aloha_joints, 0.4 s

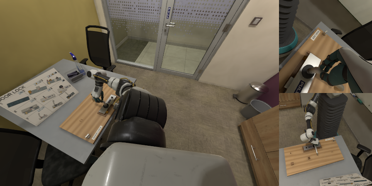R joints 21 47 56 80 -93 -99, 377 -508 120, 1 0 -100, 26 97 0, 5, tips 14 37 125, 24 56 126, 6 58 126, -10 40 66, -22 39 60. Torso joints 449. Base. Head -83 51. Camera -2 -79 796, 8 -63 -78, -99 -12 0
[0.370, 0.821, 0.979, 1.390, -1.614, -1.736, 0.06, 0.014, 0.037, 0.125, 0.024, 0.056, 0.126, 0.006, 0.058, 0.126, -0.010, 0.040, 0.066, -0.022, 0.039, 0.060, 0.449, 0.000, 0.000, 0.000, -1.452, 0.886]

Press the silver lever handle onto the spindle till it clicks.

[0.332, 0.821, 0.989, 1.408, -1.603, -1.749, 0.00, 0.016, 0.038, 0.125, 0.024, 0.056, 0.126, 0.006, 0.055, 0.125, -0.010, 0.040, 0.066, -0.021, 0.039, 0.060, 0.448, 0.000, 0.000, 0.000, -1.451, 0.886]
